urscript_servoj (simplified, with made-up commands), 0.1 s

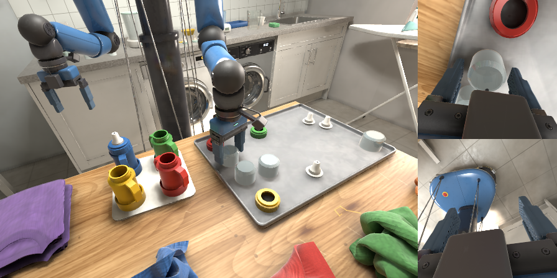R joints 9 -21 133 0 -112 -9, 289 -250 146, 0 0 -100, 0 -100 0, 94. L joints 2 5 88 0 -93 -146, 470 230 37, 0 0 -100, -59 81 0, 71. Torso joints 772. Base. Camera 928 167 423, -81 1 -58, 7 100 -7
right: servoj([0.1636, -0.3698, 2.3247, -0.0001, -1.9551, -0.1635])
right: rq_move(0)
left: servoj([0.0367, 0.0948, 1.5357, 0.0021, -1.6305, -2.5469])
left: rq_move(63)
set_torso([0.772])
set_base([0.000, 0.000, 0.0000])

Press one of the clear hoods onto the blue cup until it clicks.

left: servoj([0.0369, 0.0963, 1.5264, 0.0021, -1.6232, -2.5470])
left: rq_move(126)
set_base([0.000, 0.000, -0.0001])
